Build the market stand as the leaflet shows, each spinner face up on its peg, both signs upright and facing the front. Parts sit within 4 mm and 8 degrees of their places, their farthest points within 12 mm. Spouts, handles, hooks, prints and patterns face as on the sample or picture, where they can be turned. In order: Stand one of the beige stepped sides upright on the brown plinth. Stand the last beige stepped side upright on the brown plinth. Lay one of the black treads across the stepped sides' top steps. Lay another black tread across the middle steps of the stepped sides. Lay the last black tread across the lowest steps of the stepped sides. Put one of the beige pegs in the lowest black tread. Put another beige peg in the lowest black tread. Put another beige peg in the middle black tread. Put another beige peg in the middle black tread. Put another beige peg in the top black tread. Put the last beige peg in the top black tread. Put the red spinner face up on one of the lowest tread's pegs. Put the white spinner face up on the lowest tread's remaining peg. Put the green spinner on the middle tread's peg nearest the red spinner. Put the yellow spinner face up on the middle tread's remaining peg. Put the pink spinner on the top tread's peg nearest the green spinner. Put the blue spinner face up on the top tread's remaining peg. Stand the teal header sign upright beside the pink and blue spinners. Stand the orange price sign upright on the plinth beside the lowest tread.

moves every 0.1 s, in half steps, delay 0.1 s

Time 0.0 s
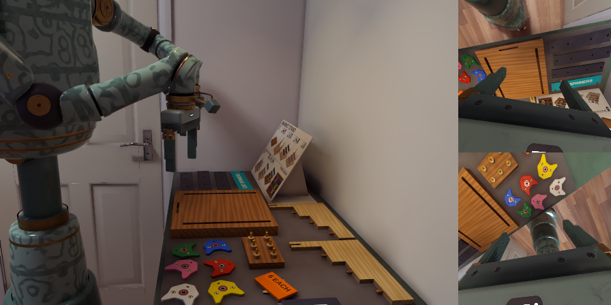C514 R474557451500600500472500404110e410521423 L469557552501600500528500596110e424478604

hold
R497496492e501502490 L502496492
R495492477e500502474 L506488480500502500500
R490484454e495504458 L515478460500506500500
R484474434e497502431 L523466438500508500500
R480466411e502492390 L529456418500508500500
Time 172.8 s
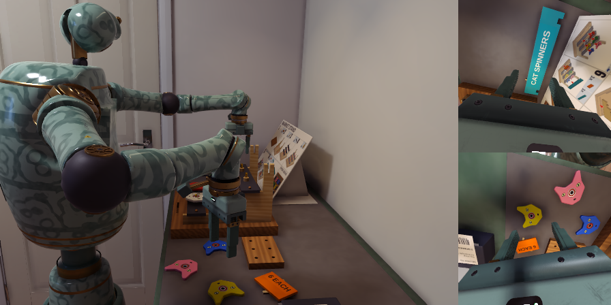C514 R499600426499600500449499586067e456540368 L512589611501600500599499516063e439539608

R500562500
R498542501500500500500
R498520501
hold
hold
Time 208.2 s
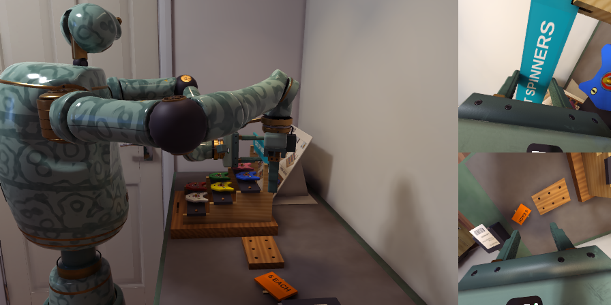C514 R528568445500600500514500599061e481523391 L530564531599498512502600498058e460521579

L499514498e499524503
L498510501e496522509
L498508501e496518509
L499504503
L499502506
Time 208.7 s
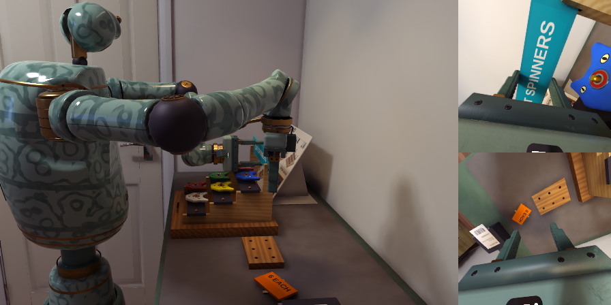C514 R528568445500600500515500599061e481523390 L530567530599498511502600498058e460526580

L497498507
L497500507503500501500
L499502506507498500500
L499504503507500500500
L499504498
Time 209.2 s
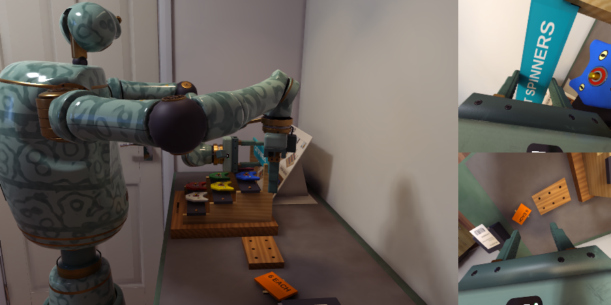C514 R528568445500600500515500599061e481523390 L530568531599498511502600499058e460527580

L499504498503500501500
L499508498
L500510500
L498508501
L498506501
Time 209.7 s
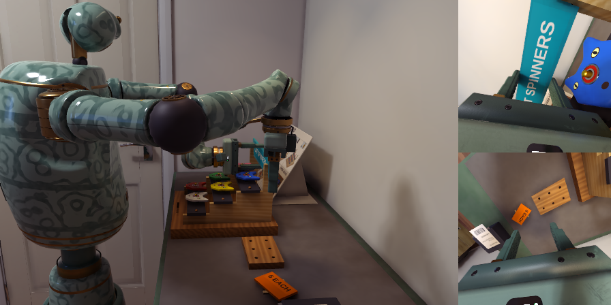C514 R528568445500600500514500599061e481523391 L531570531599498511502600501058e460528579

hold
hold
L498500501500498500510
L498500501500498500507
L500500500
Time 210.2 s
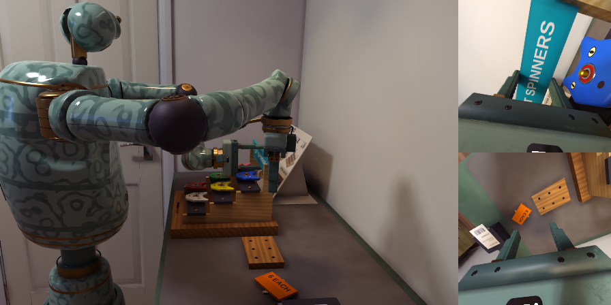C514 R528568445500600500515500599061e481523391 L530571531599498512502600501067e460529579

hold
hold
hold
R498512494500494500540
R500526488500486500540
R501548478500476500540
